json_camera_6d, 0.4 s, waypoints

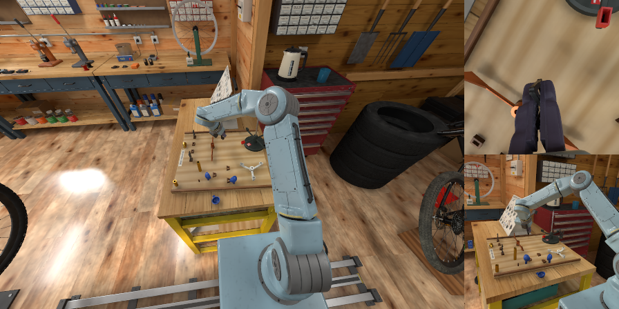R -45 -105 829, 34 29 89, 74 50 -44, 4. Base. Camera 661, 0 -67 -74
{"arm": {"position": [-0.045, -0.105, 0.829], "rotation": [0.575, -0.817, 0.044, 0.744, 0.499, -0.445], "gripper": 0.004}, "base": [0.000, 0.000, 0.000]}

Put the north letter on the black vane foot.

{"arm": {"position": [0.033, -0.096, 0.818], "rotation": [0.734, -0.672, -0.097, 0.509, 0.640, -0.576], "gripper": 0.000}, "base": [0.000, 0.000, 0.000]}
